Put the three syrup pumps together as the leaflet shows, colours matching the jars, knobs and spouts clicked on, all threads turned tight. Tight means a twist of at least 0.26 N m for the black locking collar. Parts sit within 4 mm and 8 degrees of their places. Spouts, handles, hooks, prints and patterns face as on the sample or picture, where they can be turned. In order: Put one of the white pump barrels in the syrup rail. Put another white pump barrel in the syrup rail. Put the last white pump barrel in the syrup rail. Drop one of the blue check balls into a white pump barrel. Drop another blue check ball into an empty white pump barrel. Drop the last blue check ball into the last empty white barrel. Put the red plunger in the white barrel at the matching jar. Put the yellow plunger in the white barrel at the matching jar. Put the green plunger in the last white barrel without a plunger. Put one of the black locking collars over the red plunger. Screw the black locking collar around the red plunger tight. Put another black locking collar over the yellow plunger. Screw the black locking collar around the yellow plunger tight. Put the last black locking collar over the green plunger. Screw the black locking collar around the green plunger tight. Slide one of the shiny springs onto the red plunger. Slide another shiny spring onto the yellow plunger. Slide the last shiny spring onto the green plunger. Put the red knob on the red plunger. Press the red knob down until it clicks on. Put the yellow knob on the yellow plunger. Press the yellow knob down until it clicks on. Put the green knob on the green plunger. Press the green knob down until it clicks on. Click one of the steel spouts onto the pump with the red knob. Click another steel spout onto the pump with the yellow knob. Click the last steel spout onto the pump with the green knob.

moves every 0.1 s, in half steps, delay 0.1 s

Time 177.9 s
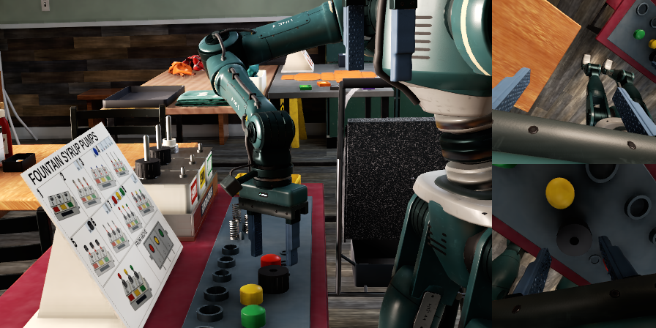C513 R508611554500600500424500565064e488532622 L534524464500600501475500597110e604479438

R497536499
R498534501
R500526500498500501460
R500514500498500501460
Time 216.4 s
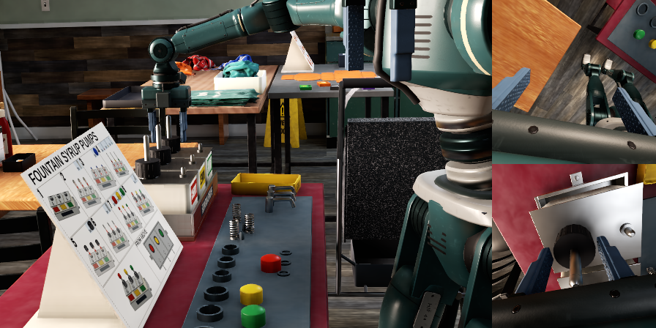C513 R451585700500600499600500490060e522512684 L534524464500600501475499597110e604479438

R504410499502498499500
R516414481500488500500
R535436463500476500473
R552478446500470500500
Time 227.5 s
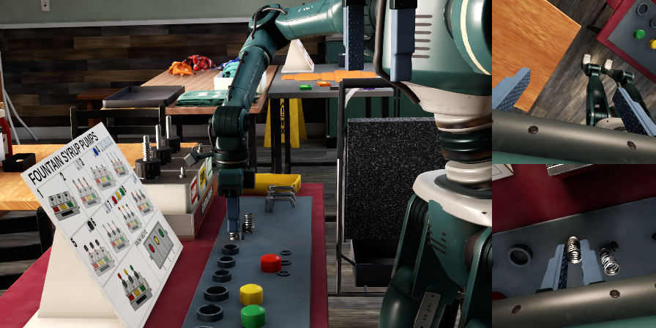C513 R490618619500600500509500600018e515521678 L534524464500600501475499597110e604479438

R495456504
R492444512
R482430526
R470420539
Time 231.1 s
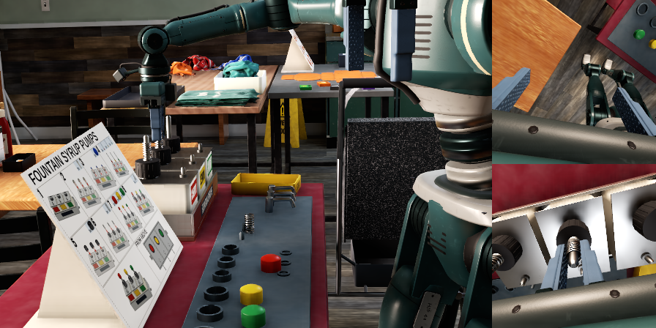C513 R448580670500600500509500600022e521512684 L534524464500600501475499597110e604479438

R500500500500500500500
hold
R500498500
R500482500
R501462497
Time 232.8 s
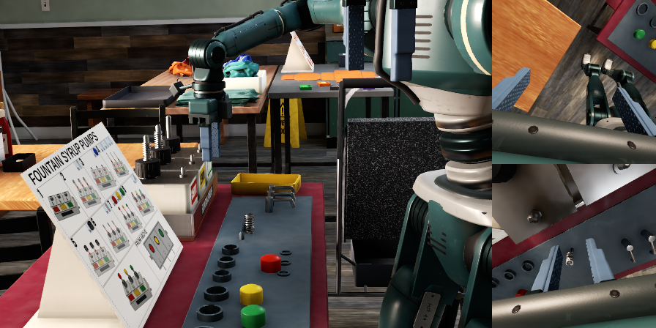C513 R483590641500600501537499593033e535513691 L534524464500600500475500597110e604479438

R561568447500516500500e475506490
R556564449498516501500e468506489
R544550462498512501500
R526532478500508500500
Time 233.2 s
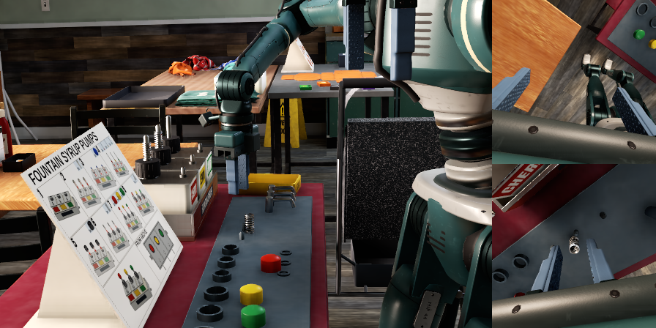C513 R496605631500600500548500588033e529515688 L534524464500600501475499597110e604479438

R513516489
R503506497
hold
hold
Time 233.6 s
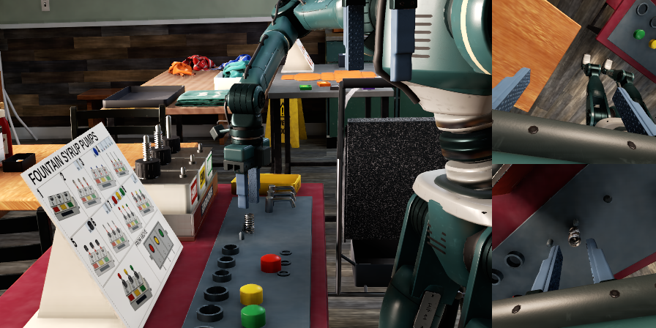C513 R498608628500600500550500586033e527516687 L534524464500600501475499597110e604479438

hold
hold
hold
R498498501
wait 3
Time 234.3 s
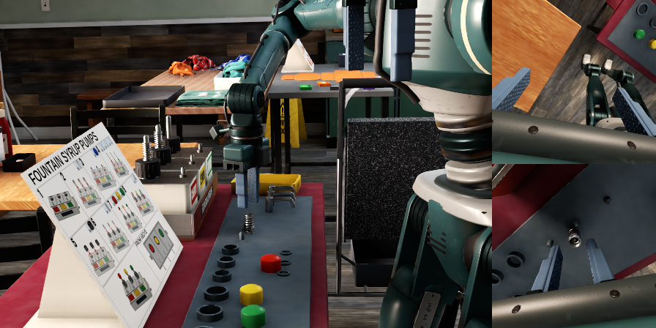C513 R498608629500600500550500586033e527516687 L534524464500600501475499597110e604479438

R502510499
R502522499
R502534499
R502540499
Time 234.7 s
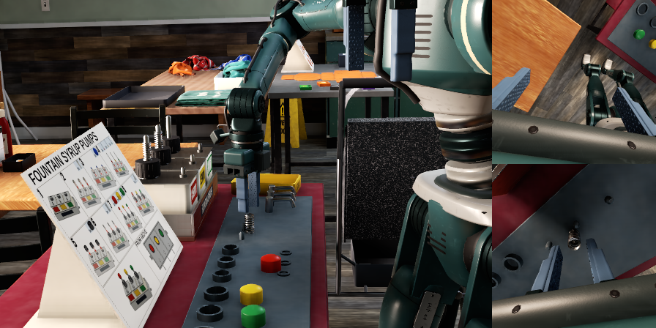C513 R498612629500600500550500586033e526517686 L534524464500600501475499597110e604479438

R502534499
R500524500498498501467
R500514500498500501500
hold
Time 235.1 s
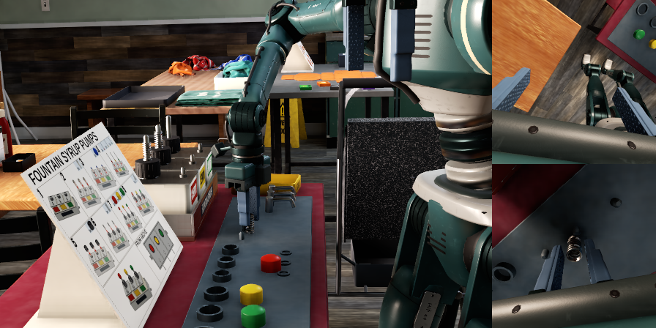C513 R498618628500600500550501587020e523519685 L534524464500600501475499597110e604479438

hold
hold
R500486500
R498468501
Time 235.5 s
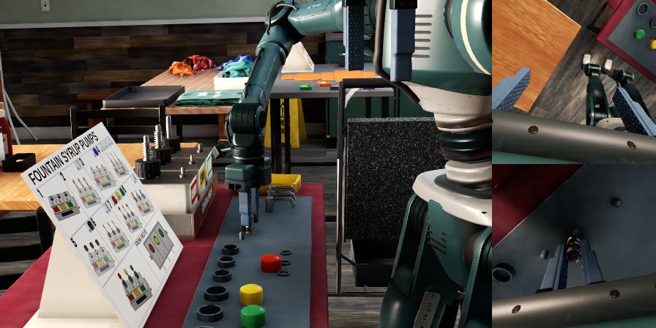C513 R499617628500600500550500587018e524519685 L534524464500600501475499597110e604479438

R495452508500498500500
R490440519502494499500
R479430536502490499500
R468426551499488498500
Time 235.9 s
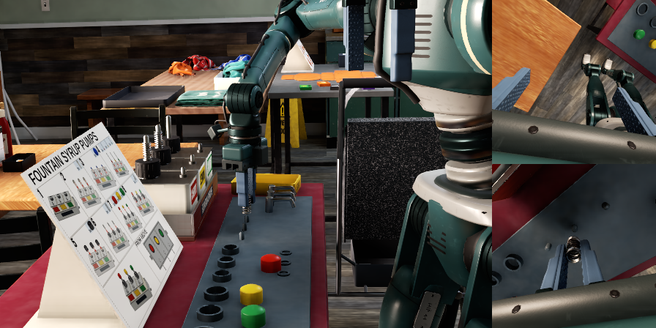C513 R496604633500600500546500589018e532515689 L534524464500600501475499597110e604479438

R461428562499488498500
R459432567500488500500
R456436570501486502500
R455438573500486500500
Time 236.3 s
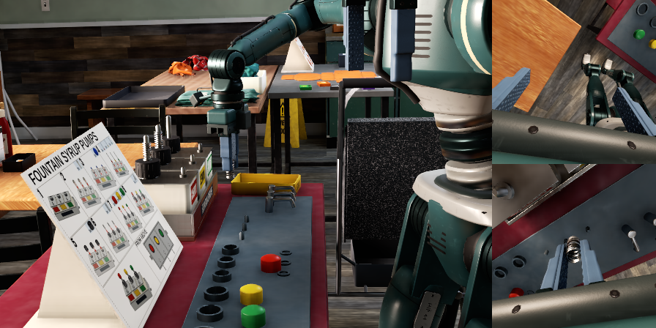C513 R487589647500600499537501593018e543512693 L534524464500600501475499597110e604479438

R453442575502488499500
R453446575502488499500
R452448576500486500500
R450452578500486500500
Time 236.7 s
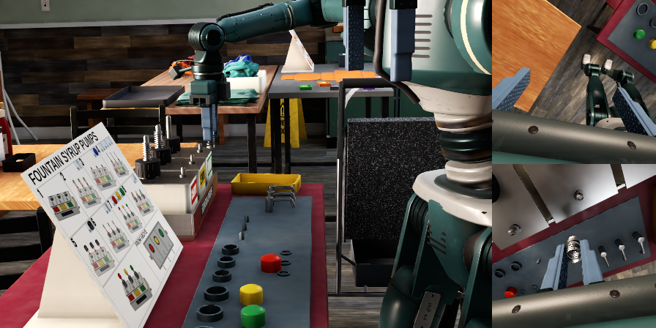C513 R476576663500600499528501596018e544512694 L534524464500600501475499597110e604479438

R449456581503488501500
R449460581503488501500
R448464584502486499500
R446470584500486500500
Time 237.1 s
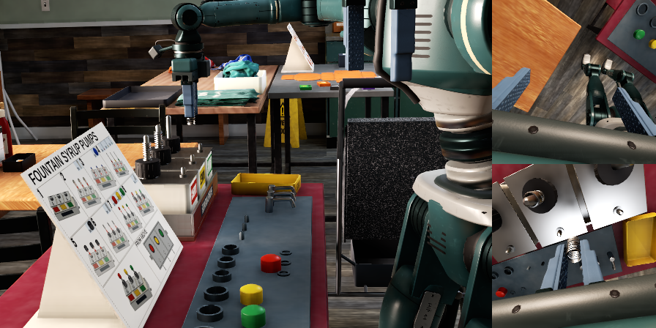C513 R464567681501600499518501598018e539511692 L534524464500600501475499597110e604479438

R446480584501488502500
R449488581503488501500e447488477 Le500502500
R460498564503490501500
R473502542503494501500
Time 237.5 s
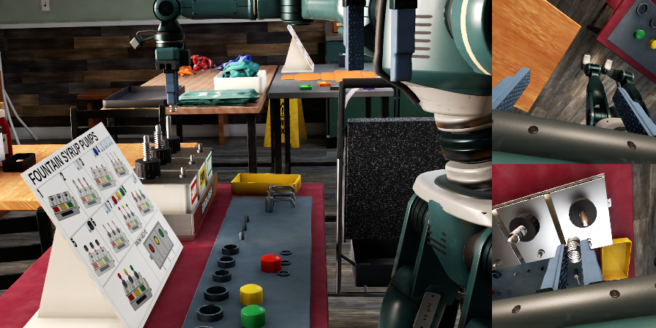C513 R453563698500600498510502600018e528509688 L534524464500600501475499597110e604479438

R488508519
R496504506
hold
hold
hold
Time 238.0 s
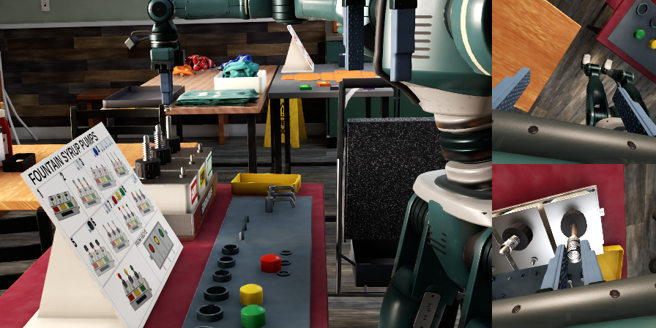C513 R452565700500600499509501600018e526509686 L534524464500600501475499597110e604479438

hold
R498510501
R498520501
R497530499
R499536498
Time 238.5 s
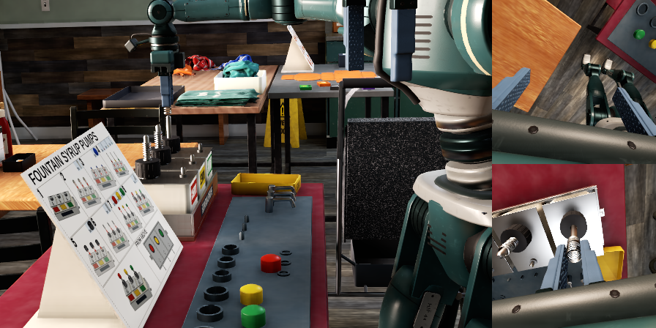C513 R451568700500600499509500600018e525510686 L534524464500600501475499597110e604479438

R500548500
R500558500
R500546500
R501528502
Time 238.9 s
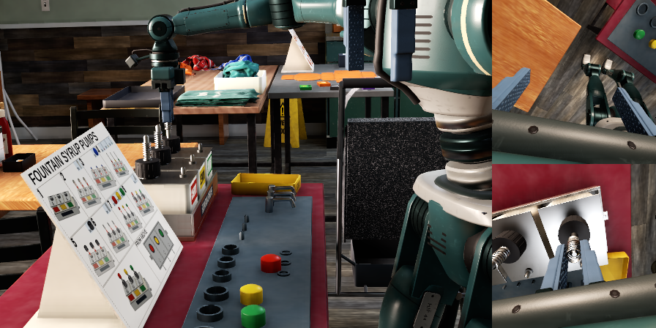C513 R451579700501600499509501600018e524512685 L534524464500600501475500597110e604479438

R500512500
hold
hold
R500502500500500500511
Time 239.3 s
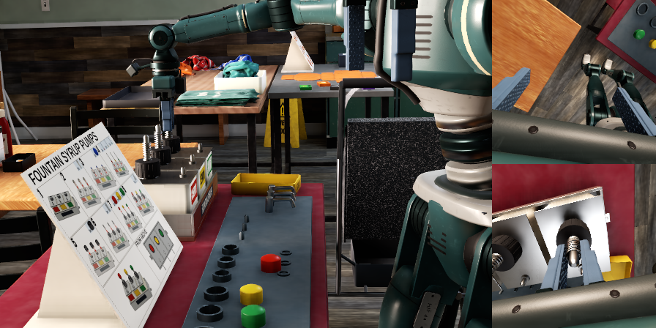C513 R451581700500600499509501600018e524512685 L534524464500600501475499597110e604479438

hold
hold
hold
R500496500
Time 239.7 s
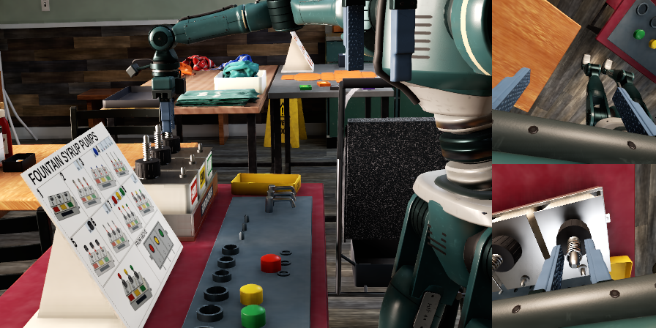C513 R451581700500600499509501600029e524512685 L534524464500600501475499597110e604479438

R500480500
R501460497
R508440482
R517430459500500500521
